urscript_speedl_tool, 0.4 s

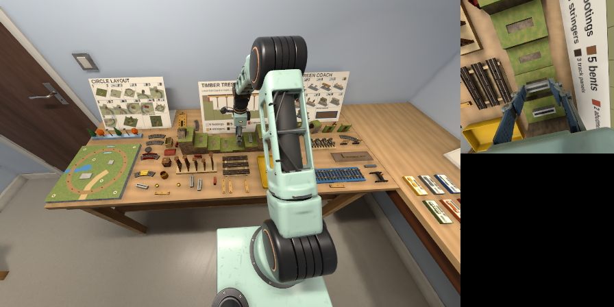R 46 629 602, 0 100 0, -5 0 100, 57. Base. Camera 699, 0 79 61, 100 0 0

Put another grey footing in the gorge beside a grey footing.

speedl(in_tool([0.002, 0.002, 0.021, 0.00, 0.00, 0.00]), a=5)
rq_move(158)
set_base([0.000, 0.000, 0.000])
